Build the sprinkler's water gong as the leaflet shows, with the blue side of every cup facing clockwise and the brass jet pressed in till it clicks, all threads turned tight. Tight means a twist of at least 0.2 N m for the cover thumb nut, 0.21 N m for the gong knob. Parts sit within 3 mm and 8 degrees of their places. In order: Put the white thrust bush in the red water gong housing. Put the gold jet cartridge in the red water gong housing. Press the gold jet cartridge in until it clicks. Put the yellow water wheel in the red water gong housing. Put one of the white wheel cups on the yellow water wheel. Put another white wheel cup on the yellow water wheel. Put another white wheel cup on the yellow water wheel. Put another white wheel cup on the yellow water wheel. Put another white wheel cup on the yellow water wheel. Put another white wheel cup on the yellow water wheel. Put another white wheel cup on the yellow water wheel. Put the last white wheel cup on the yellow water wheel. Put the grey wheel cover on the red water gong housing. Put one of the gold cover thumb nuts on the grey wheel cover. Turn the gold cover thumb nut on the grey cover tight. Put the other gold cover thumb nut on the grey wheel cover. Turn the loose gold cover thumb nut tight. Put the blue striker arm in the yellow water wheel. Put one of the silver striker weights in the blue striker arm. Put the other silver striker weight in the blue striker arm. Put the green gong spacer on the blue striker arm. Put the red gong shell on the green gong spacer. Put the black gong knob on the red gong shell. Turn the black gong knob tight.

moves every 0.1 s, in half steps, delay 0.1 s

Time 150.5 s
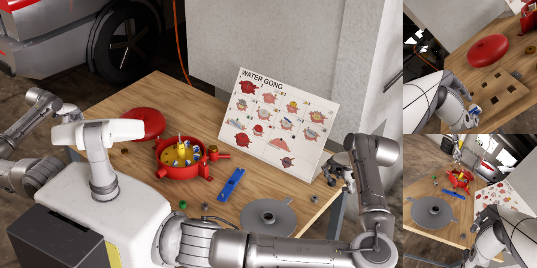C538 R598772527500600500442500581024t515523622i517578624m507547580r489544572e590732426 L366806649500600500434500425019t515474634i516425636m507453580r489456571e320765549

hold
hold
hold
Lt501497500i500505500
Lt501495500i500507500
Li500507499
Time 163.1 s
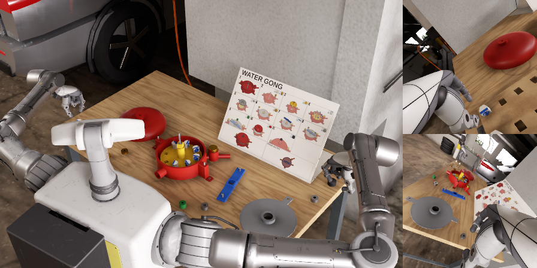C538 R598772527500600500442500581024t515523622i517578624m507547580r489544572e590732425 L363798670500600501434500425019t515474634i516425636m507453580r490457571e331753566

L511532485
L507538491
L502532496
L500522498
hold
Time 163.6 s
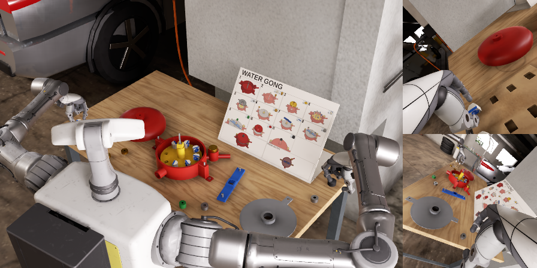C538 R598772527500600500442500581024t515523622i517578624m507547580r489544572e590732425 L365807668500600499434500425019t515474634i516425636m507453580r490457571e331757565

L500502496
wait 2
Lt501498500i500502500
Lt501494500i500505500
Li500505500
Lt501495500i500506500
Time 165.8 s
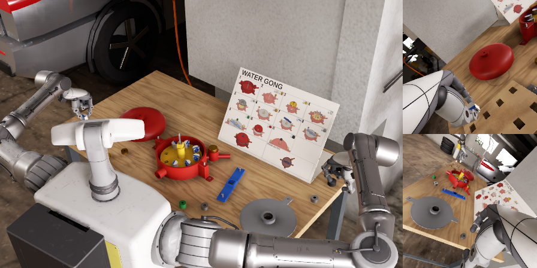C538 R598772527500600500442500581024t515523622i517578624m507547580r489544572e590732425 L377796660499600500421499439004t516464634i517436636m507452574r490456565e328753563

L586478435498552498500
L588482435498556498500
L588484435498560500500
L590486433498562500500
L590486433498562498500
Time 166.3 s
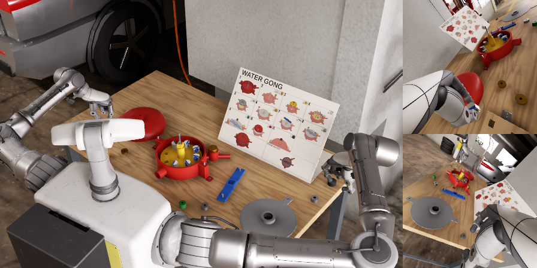C538 R598772527500600500442500581024t515523622i517578624m507547580r489544572e590732426 L400790642499600500401499484004t516464634i517436636m507452574r490456565e332754567

L588488433498564498500
L588490433498564500500
L590492435498562500500
L590494435498560498500
L590496433498558498500
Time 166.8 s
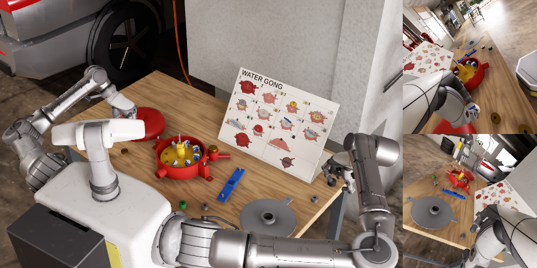C538 R598772527500600500442500581024t515523622i517578624m507547580r489544572e590732425 L424788625499600500409499541004t516464634i517436636m507452574r490456565e346757576

L588498433500556500500
L588500433500552500500
L588504435498546500500e578500527
L584512437498540500500e572488526
L567528447500530500500
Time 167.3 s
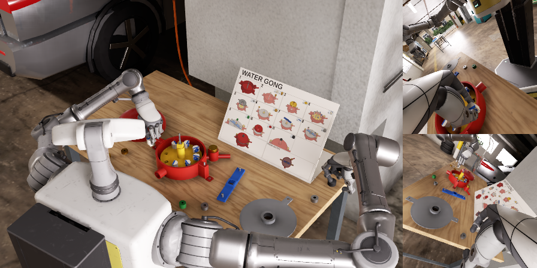C538 R599772527500600500442500581024t515523622i517578624m507547580r489544572e590732425 L449788608499600500440499580004t516464634i517436636m507452574r490456565e367760584

L549540462500522498500
L524538480
L505528492
L496514500
L498504500500500500500
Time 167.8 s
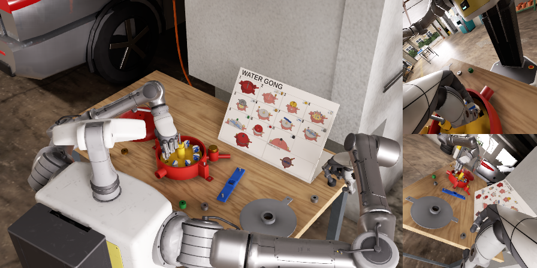C538 R599772527499600500442500581024t515523622i517578624m507547580r489544572e590732425 L460797599500600500455500589004t516464634i517436636m507452574r490456565e377763586

hold
hold
hold
hold
L494498499
hold
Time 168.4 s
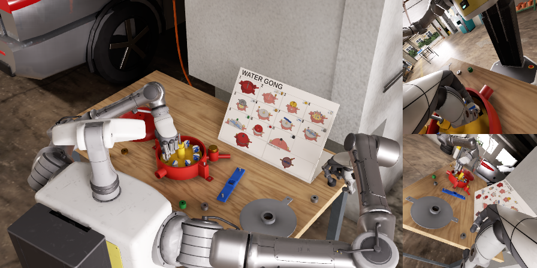C538 R599772527499600500442500581024t515523622i517578624m507547580r489544572e590732425 L461798599499600500455500589004t516464634i517436636m507452574r490456565e377763585

hold
hold
L496508500498498498500
L496518502
L496518500
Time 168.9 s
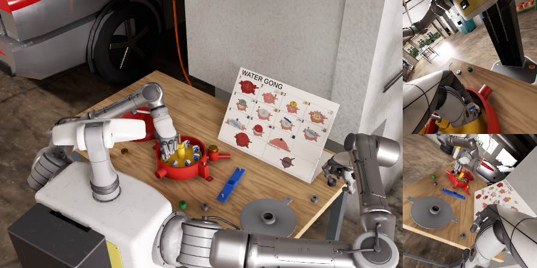C538 R599772527499600500442499581024t515523622i517578624m507547580r489544572e590732425 L460799600500600499454501589004t516464634i517436636m507452574r490456565e376764585

L498514498
hold
hold
L498498500
hold
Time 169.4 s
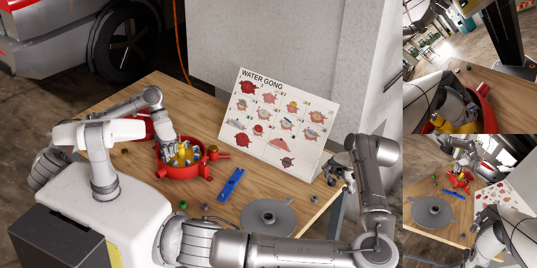C538 R599772527499600500442500581024t515523622i517578624m507547580r489544572e590732425 L460802600500600499454501589004t516464634i517436636m507452574r490455565e376766584

hold
L498504498
L498508498500496498500
L503506490500482498500
L507500483500466500500
L514498477500452500500
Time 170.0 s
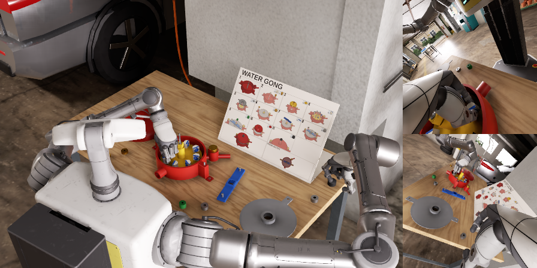C538 R599772527499600500442500581024t515523622i517578624m507547580r489544572e590732425 L460803599501600499449501586004t516464634i517436636m507452574r490456565e375767583

L518500477500442500500
L522500478500438498500
L524498480500440498500
L523498484500446498500
L519500490500456498500
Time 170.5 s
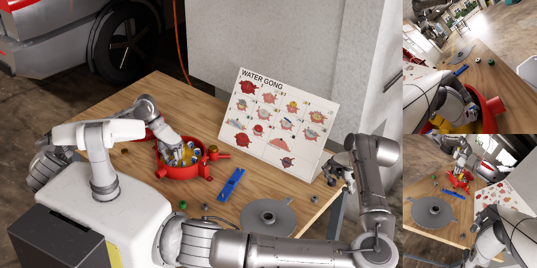C538 R598772527499600500442499581024t515523622i517578624m507547580r489544572e590732425 L466803593500600500413500549004t516464634i517436636m507452574r490456565e366772579

L511500493500476498500
hold
hold
hold
hold
hold
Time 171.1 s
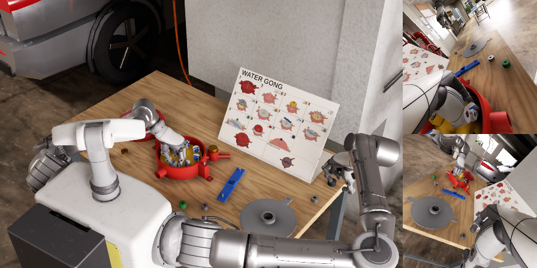C538 R599772527499600500442500581024t515523622i517578624m507547580r489544572e590732425 L469803592501600500405501531004t516464634i517436636m507452574r490456565e365775577

L498500500
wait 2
Lt501495499i500505499m500500499
Lt500498500i500502500
Lt500501500i501500500m500500501
Li500499500m500500501
Lt500501500
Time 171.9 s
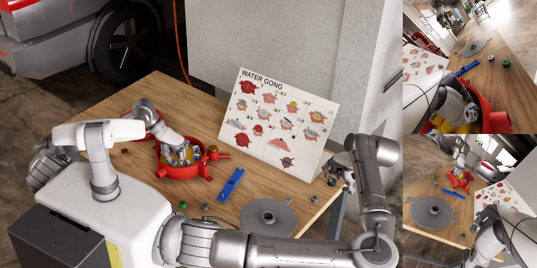C538 R599772527499600500442500581024t515523622i517578624m507547580r489544572e590732425 L469803592501600500405501531006t516465635i518435636m507452574r490456565e365775577

Lt500501500i500499500
Lt500503500i500497500
Lt499506499i499493499m500500502r500500502
Lt499507499i499491499r500501504
Lt499505500m500500502r500501505
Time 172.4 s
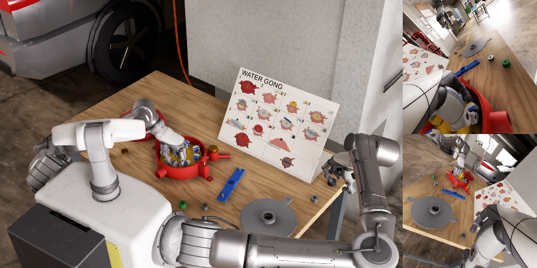C538 R599772527499600500442500581024t515523622i517578624m507547580r489544572e590732425 L469803592501600500405501531013t515470634i517430636m507452575r490456566e365775577

Lm500500502
Lm500500502r500500502
Lm500500502
L498488498
L494476499500498500500m500500502r500500501
L481460508500496500500
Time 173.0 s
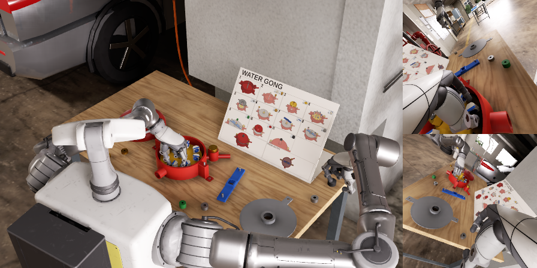C538 R599772527499600500442500581024t515523622i517578624m507547580r489544572e590732425 L469803592501600500405501531019t515474634i516425635m507452579r490456571e365774577

L462452521500492500500
L435462537500488500500
L411480551500482500500
L403490556500478500500
L403494556500474500500
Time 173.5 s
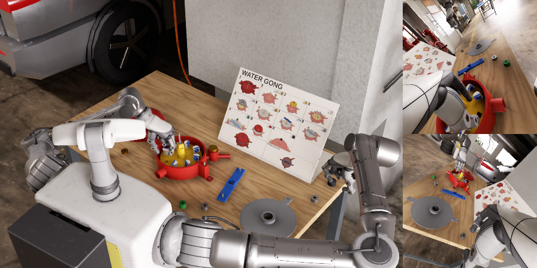C538 R599772527499600500442499581024t515523622i517578624m507547580r489544572e590732425 L456794600501600500402501521019t515474634i516425635m507452580r490456572e354767576

L403498556500472500500
L403500554500472502500
L403500554500470502500
L403500556500468502500e451484466
L403502556500466500500
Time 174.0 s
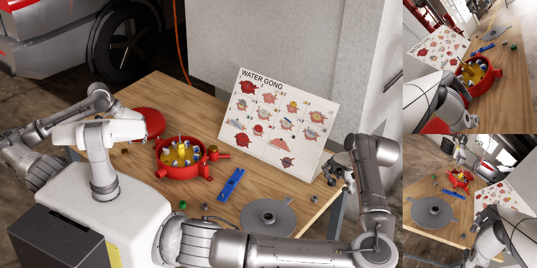C538 R598772527499600500442499581024t515523622i517578624m507547580r489544572e590732425 L430793615501600500400501495019t515474634i516425635m507452580r490456572e334760566

L403504554502466502500
L405504554502466502500
L405504554500466502500
L405506554500468502500
L405504554502468500500
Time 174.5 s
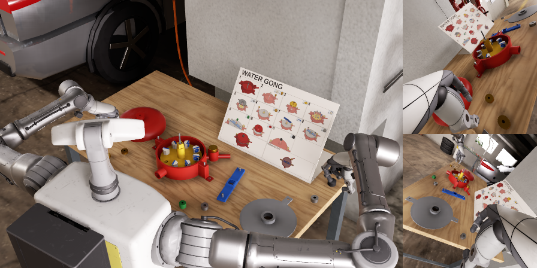C538 R598772527499600500442499581024t515523622i517578624m507547580r489544572e590732425 L403794630501600500407501464019t515474634i516425635m507452580r490456572e323755557

L405506554502468500500
L403506554500470502500
L405506556500472502500
L405506554502474502500
L405508554502476502500
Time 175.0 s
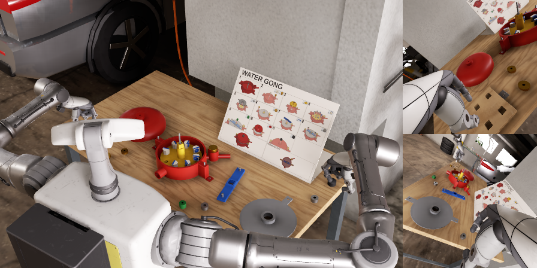C538 R598772527500600500442500581024t515523622i517578624m507547580r489544572e590732426 L377796646501600500421501439019t515474634i516425635m507452580r490456572e319752553

L409508553500478502500
L424506544500484502500
L443504533502490502500
L468502517502494502500
hold
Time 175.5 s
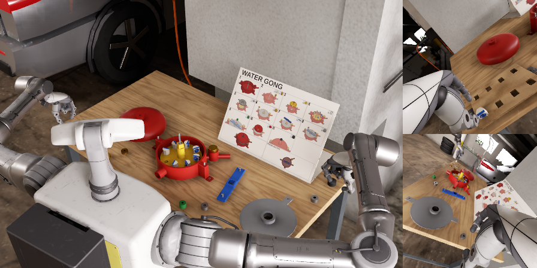C538 R598772527500600500442500581024t515523622i517578624m507547580r489544572e590732426 L354798659501600500433500426019t515474634i516425635m507452580r490456572e321752556

hold
hold
hold
hold
L502496496
L504494496
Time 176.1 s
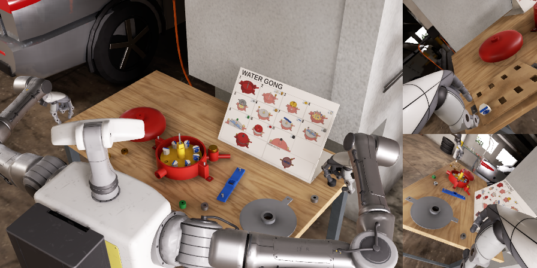C538 R598772527500600500442500581024t515523622i517578624m507547580r489544572e590732426 L353798660500600500434500425019t515474634i516425635m507452580r490456572e321752556

hold
hold
hold
L509508491
L515520483
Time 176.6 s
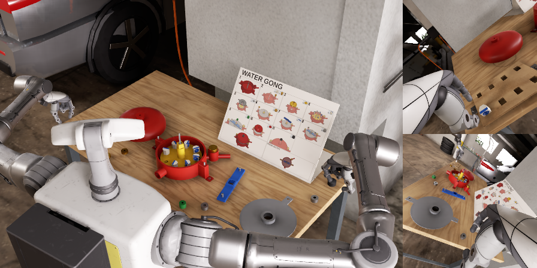C538 R598772527500600500442500581024t515523622i517578624m507547580r489544572e590732426 L354798660500600500434500425019t515474634i516425635m507452580r490456572e321752556

L511530485
L507536491
L502532494
L500524498
L500510498
